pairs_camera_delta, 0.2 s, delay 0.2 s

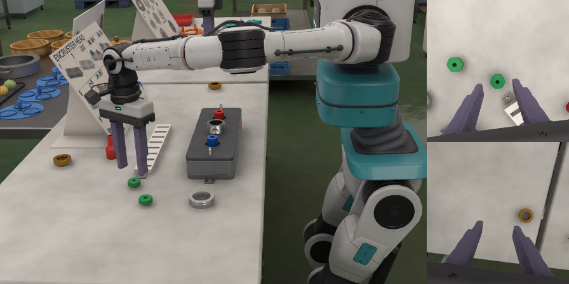R -11 -310 1836, 4 91 41, 10 -41 91, 55. L -190 56 1322, 4 91 41, -81 -20 54, 54. Base. Camera 633, -4 -91 -41

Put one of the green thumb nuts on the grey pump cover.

R: position x=+0 y=+0 z=+0 rotation rx=+0.1 ry=+0.0 rz=+0.0 | L: position x=+2 y=+31 z=+13 | base forward=+0 left=+0 turn_left=+0.0
